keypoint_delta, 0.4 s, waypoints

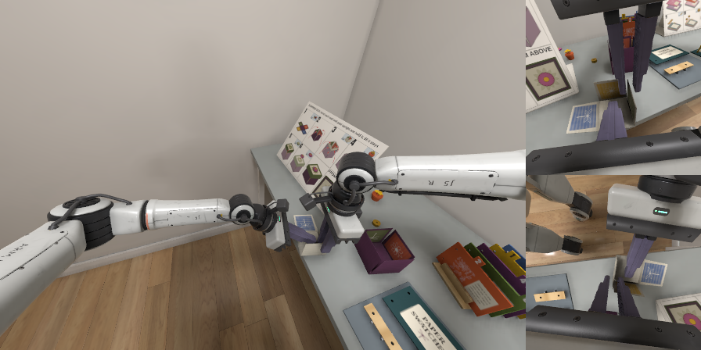R 172 468 244, 0 100 -2, -4 2 100, 18. L 149 511 282, 79 61 2, 3 0 -100, 0. Base. Camera 1315, 0 65 76, 100 0 0

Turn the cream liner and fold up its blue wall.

R501462501496499492504499508 L500500499500500501500500501 B500500500
